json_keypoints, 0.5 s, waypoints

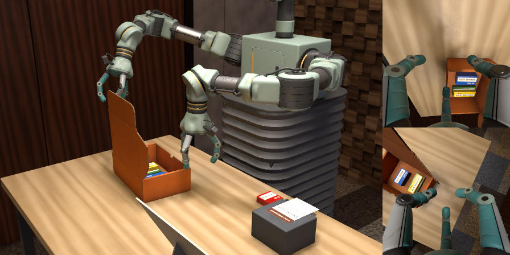R 579 -269 228, 45 21 -87, -6 -96 -26, 44, tips 0 -30 147, 26 15 146, -26 15 147. L 499 100 116, 3 -2 -100, 90 43 2, 92, tips 0 54 147, 47 -27 147, -47 -27 147. Base. Camera 1233 1084 657, -56 -76 -34, -80 59 -1
{"right": {"points": [524.6, -294.3, 331.7, 580.3, -238.0, 236.1, 576.7, -299.6, 219.1], "thumb": [0.0, -30.0, 146.6], "index": [25.6, 15.0, 146.1], "middle": [-26.3, 14.9, 146.5]}, "left": {"points": [495.8, 103.4, 236.0, 550.1, 124.3, 117.1, 448.9, 76.6, 115.1], "thumb": [0.0, 54.0, 146.7], "index": [46.9, -26.6, 146.9], "middle": [-46.6, -27.0, 146.7]}, "base": [0.0, 0.0, 0.000]}

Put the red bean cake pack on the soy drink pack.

{"right": {"points": [524.6, -293.8, 331.8, 580.4, -237.7, 236.0, 576.7, -299.1, 219.2], "index": [25.9, 15.3, 146.2], "middle": [-25.8, 15.2, 146.6]}, "left": {"points": [366.8, 279.2, 206.1, 416.8, 306.1, 86.4, 318.8, 251.3, 85.8], "thumb": [0.0, 54.8, 146.7], "index": [47.2, -26.8, 146.9], "middle": [-46.9, -26.7, 146.6]}, "base": [-0.1, 0.1, 0.000]}
